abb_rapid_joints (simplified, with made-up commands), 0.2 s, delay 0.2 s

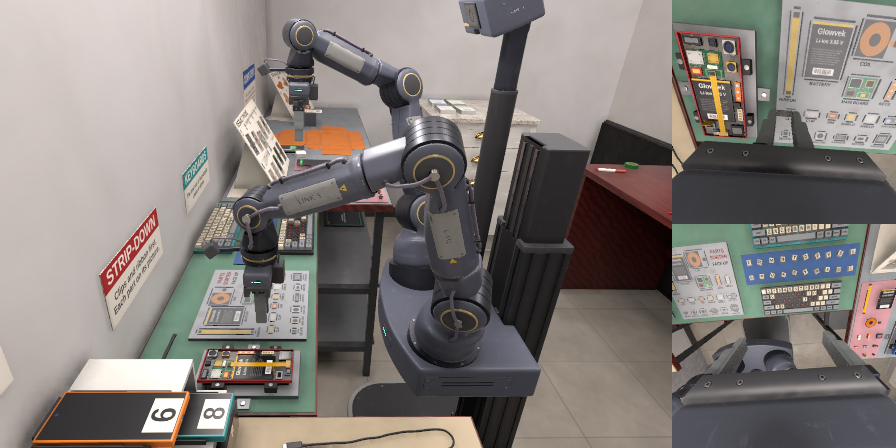R joints -12 11 16 62 -23 114 20, 395 -206 325, 0 0 -100, 0 -100 0, 110. L joints -18 21 -11 96 -18 66 14, 455 201 63, 0 0 -100, -1 -100 0, 21. Torso joints 373. Base. Camera 355 907 604, -5 -90 -44, -100 4 3
T_ROB_R: MoveAbsJ [-12.0,11.5,15.9,62.5,-22.9,114.4,19.8], v10, fine, tool0;
T_ROB_R: g_MoveTo 110.0;
T_ROB_L: MoveAbsJ [-18.0,21.4,-11.3,96.4,-17.5,66.3,14.5], v10, fine, tool0;
T_ROB_L: g_MoveTo 21.4;
Set_torso [372.6];
Set_base [0.0,0.0,0.0];

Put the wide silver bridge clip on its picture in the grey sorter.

T_ROB_L: MoveAbsJ [-23.1,22.5,-9.7,101.7,-17.9,62.0,22.7], v150, fine, tool0;
T_ROB_L: g_MoveTo 16.5;
Set_base [-0.1,0.1,0.0];
